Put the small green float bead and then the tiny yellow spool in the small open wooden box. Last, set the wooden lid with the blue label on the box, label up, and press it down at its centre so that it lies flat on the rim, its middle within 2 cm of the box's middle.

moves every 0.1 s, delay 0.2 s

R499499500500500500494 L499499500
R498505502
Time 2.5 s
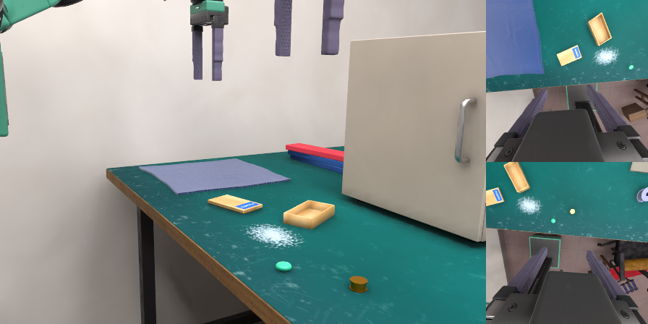C512 R520494385500600500549500413080e483456327 L484504482500600500549500413080e410455490

R498514506501500499487
R498526511503498496500
R497538517505497492494
R496546519507496489500
R496548519509495488493
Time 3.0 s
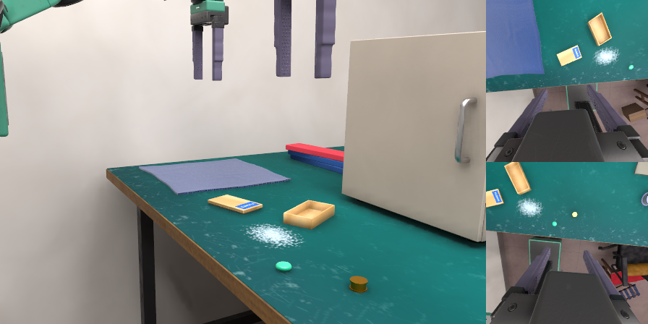C512 R519503389504600503550500414061e483458326 L484504482500600500549500413080e410455490

R497548518510495488500
R497549518510495488494e498515490
R497549517509495488500e499513493
R497548516509495487496e500514494
R497549513510495487500e500515495
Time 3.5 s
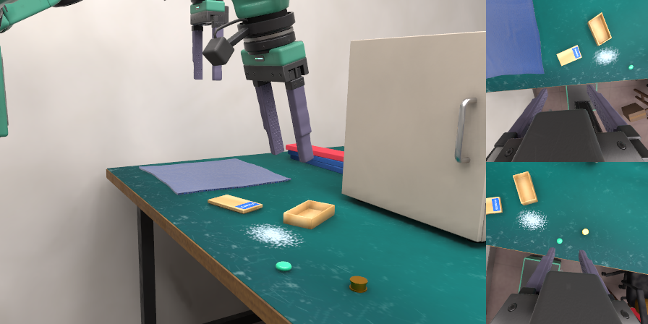C512 R518530399525595519558501418048e483468319 L484504482500600500549500413080e410455490

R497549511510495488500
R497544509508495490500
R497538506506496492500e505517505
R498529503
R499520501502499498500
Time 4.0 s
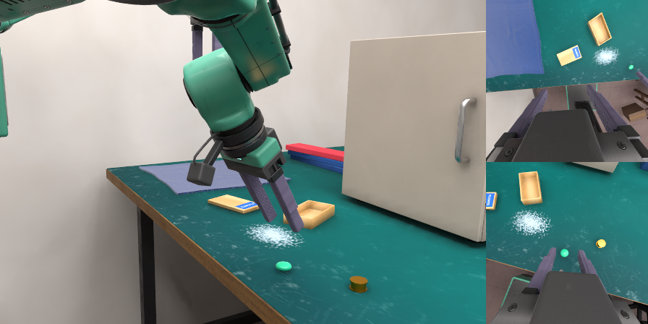C512 R517555406541584535565500424044e484475318 L484504482500600500549500413080e410455490

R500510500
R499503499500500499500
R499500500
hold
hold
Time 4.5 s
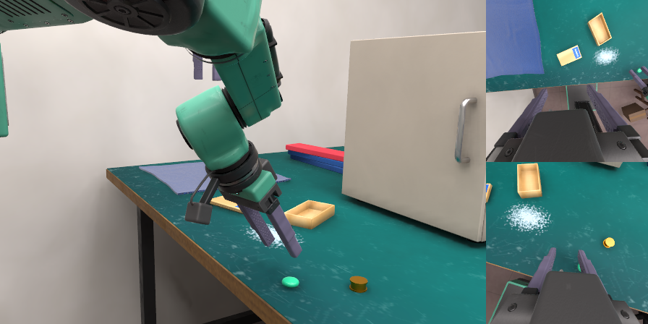C512 R517563406543582538566500425044e485479320 L484504482500600500549500413080e410455490

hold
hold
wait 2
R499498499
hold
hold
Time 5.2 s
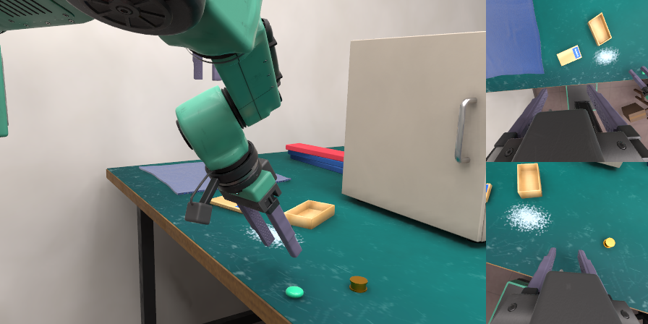C512 R517563406543582538566500425044e485479320 L484504482500600500549500413080e410455490

R500499499
R506499497
R514499493
R525499488
R534499483
R538499481
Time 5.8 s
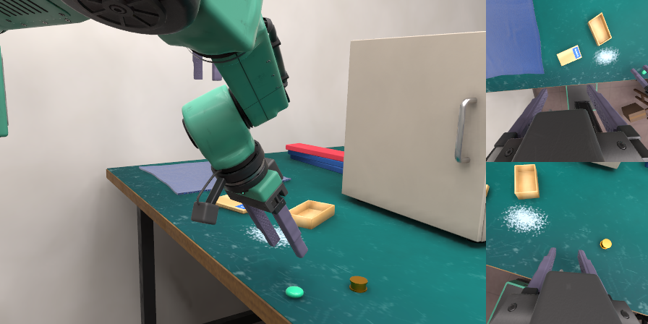C512 R520563405543582538566500425044e484479319 L484504482500600500549500413080e410455490

R538498481
R534498483
R527499487
R517499491
R510498495
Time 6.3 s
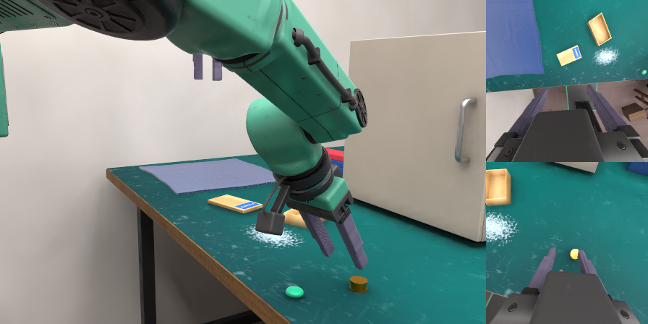C512 R540562395543582538566500425044e483480316 L484504482500600500549500413080e410455490

R504498498
R501499499
L498500500
hold
R498499500
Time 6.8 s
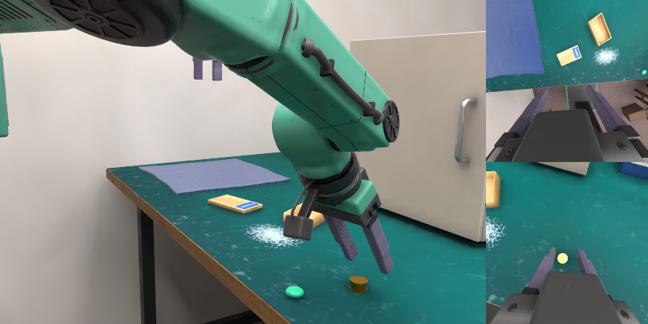C512 R546562392543582538566500425044e483481316 L484504482500600500549500413080e410455490

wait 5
R498499501
hold
hold
hold
R489499498
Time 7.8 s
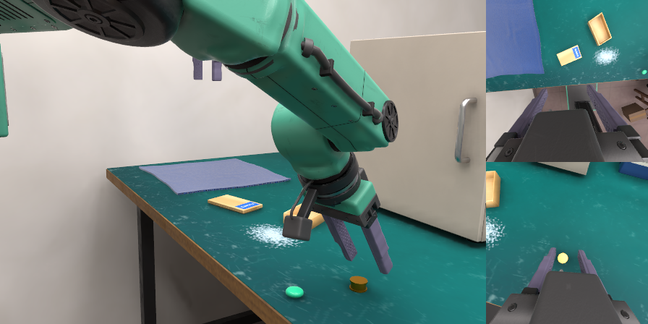C512 R545562392543582538566500425044e483481316 L484504482500600500549500413080e410455490

R478499495
R465499491
R455499489
R455499490
R462499492
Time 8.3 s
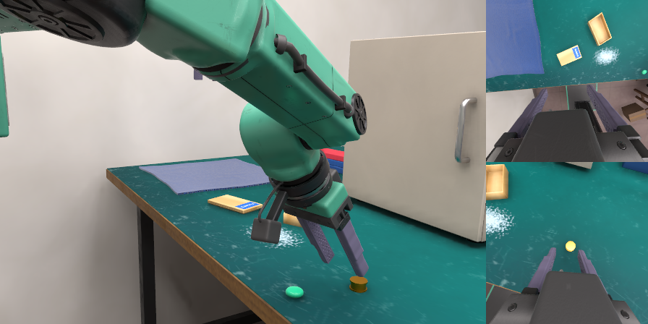C512 R534563390544582538566500425044e478482311 L484504482500600500549500413080e410455490

R473499494
R483500496
R491500498
hold
hold
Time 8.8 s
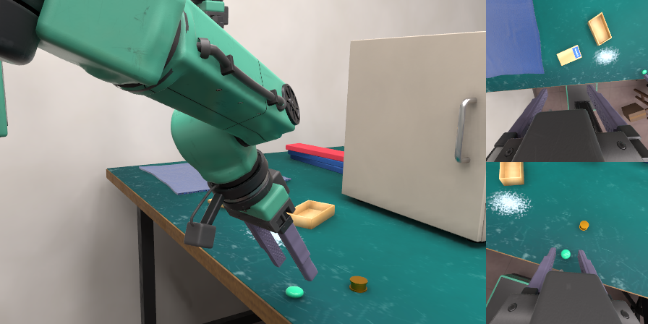C512 R519562386544582538566500425044e468485302 L484504482500600500549500413080e410455490

hold
hold
R500507502
R502514503
R503516503
R503514503
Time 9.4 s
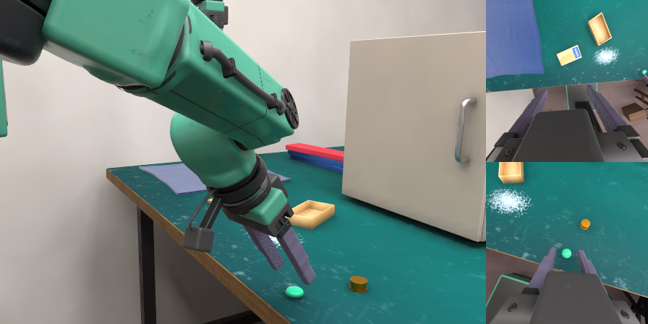C512 R519565387543582538566500425044e469485303 L484504482500600500549500413080e410455490

R501510502
R500505501
R500502500
hold
R499499500 L499499500
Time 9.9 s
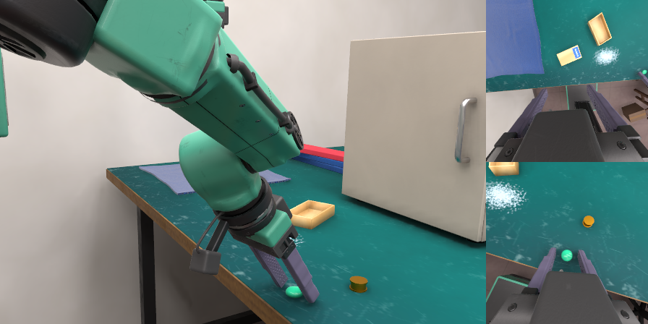C512 R521571388543582538566500425044e474484307 L484504482500600500549500413080e410455490

R499499500500501500476
hold
R499499500500500500500
hold
R499499500
hold
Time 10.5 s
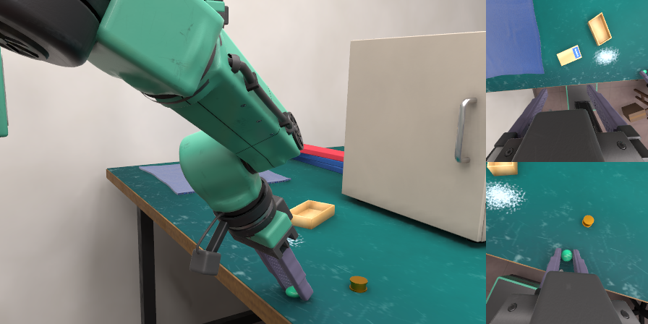C512 R521571388543582538565500424023e474484307 L484504482500600500549500413080e410455490

hold
R499489500
R499479502
R501471513500499500500
R503468527
R506478540500498500500
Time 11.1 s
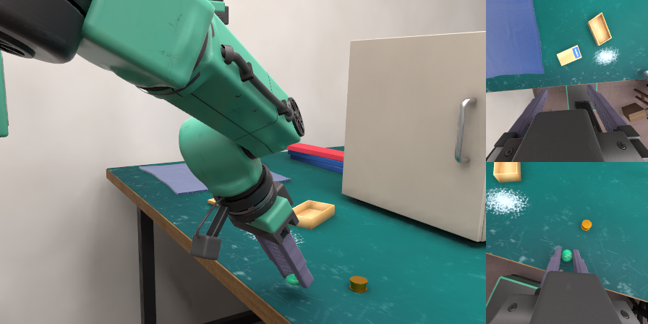C512 R521565389543582538565500424023e473484305 L484504482500600500549500413080e410455490

R508491549500497500500
R508498552500496500500
R507498552500496500500
R506498552500496500500
R507499552501496499500
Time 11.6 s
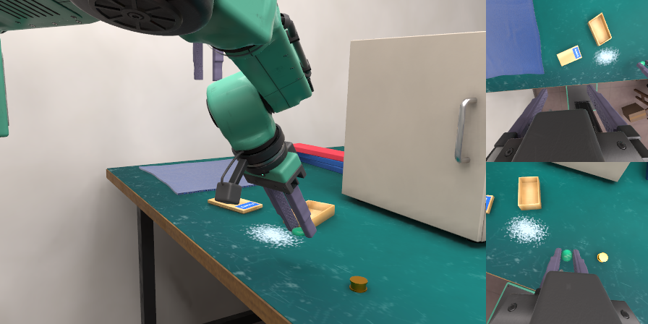C512 R525558413541582540569500428023e486480321 L484504482500600500549500413080e410455490

R507500552501496499500
R507500552500496500500
R508502551500496500500
R508504549501497499500
R506506543501498499500
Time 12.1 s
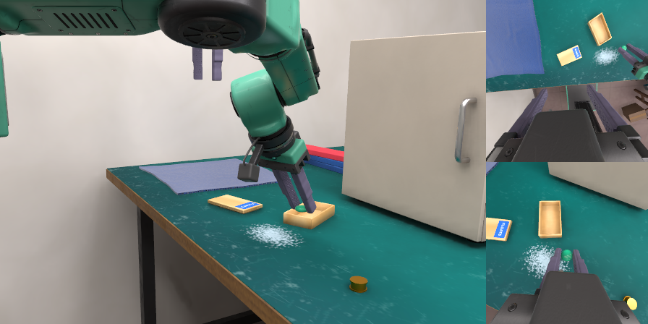C512 R530558441537583542574500433023e494481347 L484504482500600500549500413080e410455490

R504509534501498499500
R503508523
R503506513
R502503505
hold
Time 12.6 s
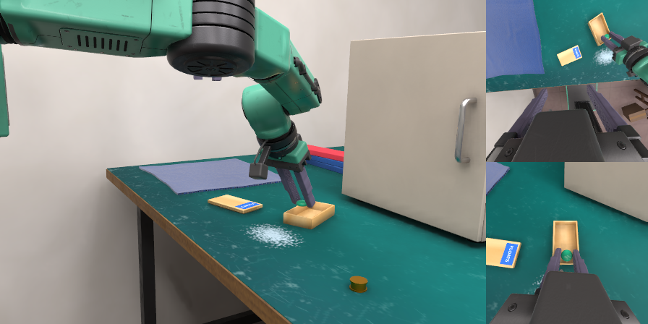C512 R533562460536582543577500436023e492487368 L484504482500600500549500413080e410455490

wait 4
R500499499
hold
R500499499
hold
hold
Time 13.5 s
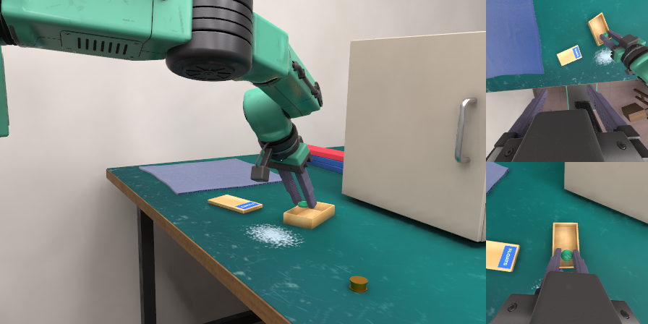C512 R533563461537582544577500436023e492488369 L484504482500600500549500413080e410455490

R499505499
R499511499
R499513499
R499512499
R499508498
R499505499500500500504
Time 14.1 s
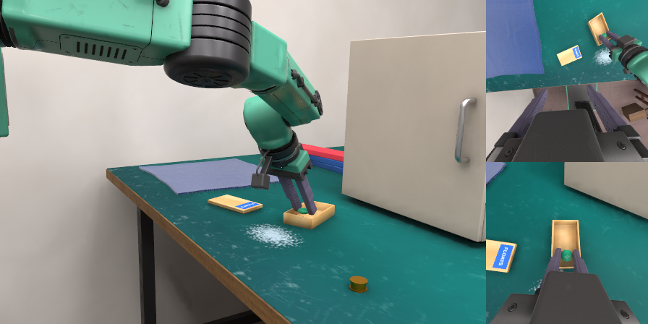C512 R533567461537582544577500436023e491491370 L484504482500600500549500413080e410455490

R499502499
hold
hold
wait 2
R499490499
R499480497
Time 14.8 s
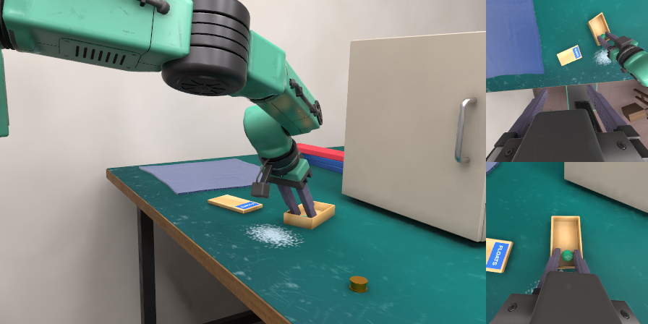C512 R534570461537582544577500436027e491492371 L484504482500600500549500413080e410455490

R500473487
R502471474501502499500
R504480461501504499500
R505492453501505499503
R506498449501506499500
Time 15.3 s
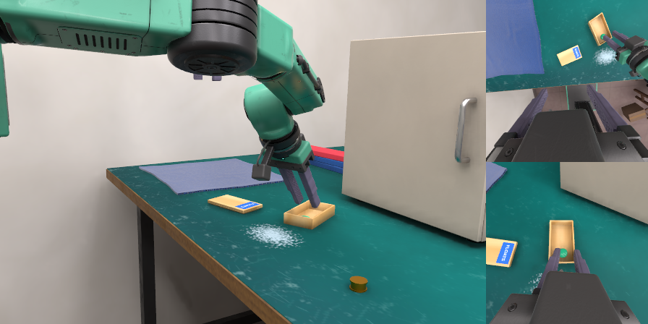C512 R534560455538582544576500435027e493486363 L484504482500600500549500413080e410455490

R506499449501506500507
R505501449500506500500
R505501449500506499505
R506501449501506499500
R506501448501506499504
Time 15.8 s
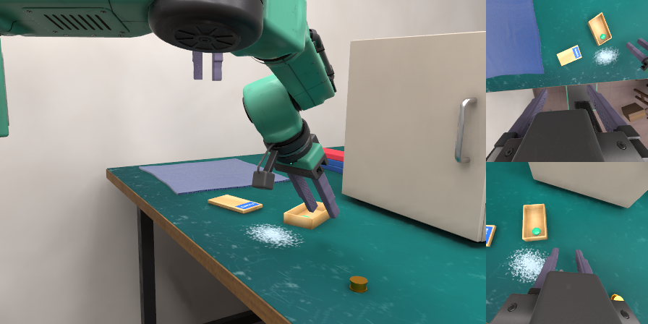C512 R537557429544580541569500427034e493481340 L484504482500600500549500413080e410455490

R505503449500507499500
R505505452500506499500
R504508459500504499500
R503510468500503500500
R502508478500502500500
